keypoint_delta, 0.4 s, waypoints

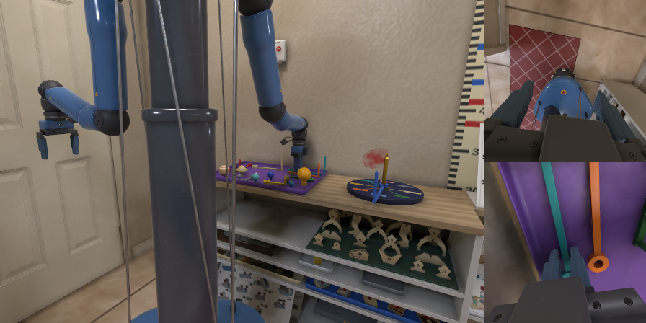R 274 321 1282, 0 100 0, -51 0 -86, 17. L -672 174 970, -3 100 2, 52 0 86, 94. Base. Camera 339, 0 21 98, 100 1 0

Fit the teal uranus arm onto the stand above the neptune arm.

R500496500492500485509500514 B500500500
